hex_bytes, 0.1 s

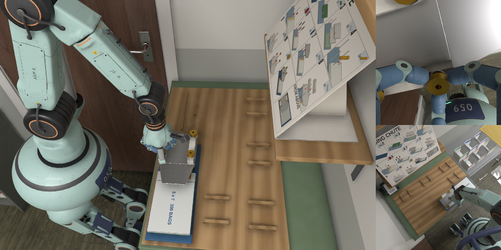R -136 832 592, 0 100 0, -78 0 -62, 25, tips 0 -21 132, 18 10 132, -17 10 133. Base. Camera 932, -5 76 65, 100 6 0

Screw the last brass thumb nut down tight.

8008008007FD80254DD2D8008008008008008007F080A803800800800
